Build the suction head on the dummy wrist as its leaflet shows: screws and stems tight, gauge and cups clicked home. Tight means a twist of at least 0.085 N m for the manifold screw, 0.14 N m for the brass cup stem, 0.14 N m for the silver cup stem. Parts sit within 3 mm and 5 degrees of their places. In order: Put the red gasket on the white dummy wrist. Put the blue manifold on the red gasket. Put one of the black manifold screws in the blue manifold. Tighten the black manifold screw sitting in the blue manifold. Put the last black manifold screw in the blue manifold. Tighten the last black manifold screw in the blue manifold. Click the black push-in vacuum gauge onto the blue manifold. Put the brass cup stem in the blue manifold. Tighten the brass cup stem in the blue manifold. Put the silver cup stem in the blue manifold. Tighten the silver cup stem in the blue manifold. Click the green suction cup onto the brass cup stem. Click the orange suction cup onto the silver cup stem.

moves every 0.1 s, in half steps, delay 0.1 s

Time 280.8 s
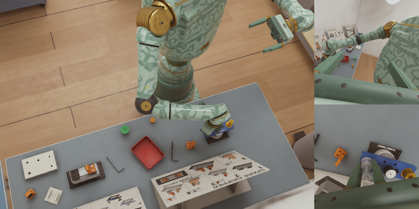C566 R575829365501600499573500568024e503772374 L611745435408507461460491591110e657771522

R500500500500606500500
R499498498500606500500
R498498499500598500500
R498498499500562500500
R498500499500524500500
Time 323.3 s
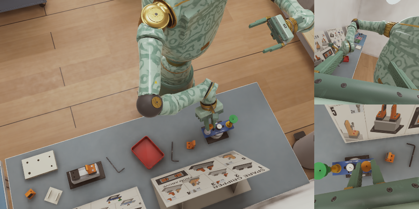C566 R576816364522587456410501457021e506739358 L611745435408507461460491591110e657771522

hold
hold
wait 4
R500500500500500500515
hold
hold
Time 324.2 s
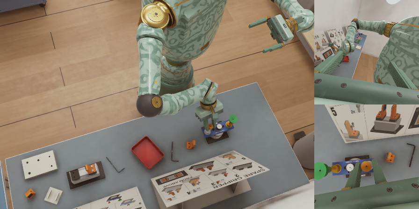C566 R576816364522587455410501457036e506739358 L611745435408507461460491591110e657771522

hold
R498478501
R498454501
R498428506
R498416514
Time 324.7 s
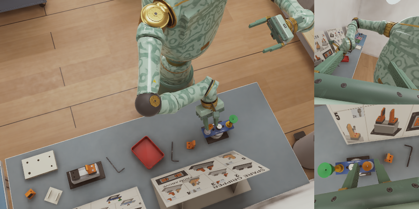C566 R576810364522587455410501457036e505737358 L611745435408507461460491591110e657771522

R493416531
R488424546
R488442553
R489460549
R491474537
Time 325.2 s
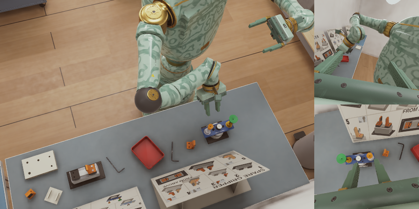C566 R573790375522587456410501457036e506726357 L611745435408507461460491591110e657771522

R495484524
R496494511
R498498506
hold
hold
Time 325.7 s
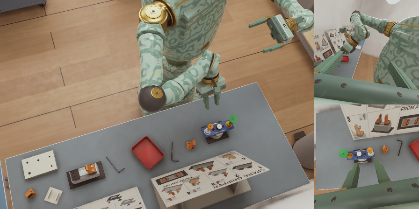C566 R573788379522587456410501457036e508724357 L611745435408507461460491591110e657771522

hold
hold
hold
hold
hold
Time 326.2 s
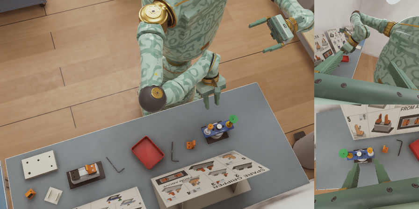C566 R573788379522587456410501457036e508724357 L611745435408507461460491591110e657771522

hold
hold
hold
hold
hold
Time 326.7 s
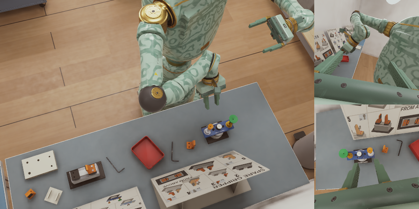C566 R573788379522587456410501457036e508724357 L611745435408507461460491591110e657771522

done
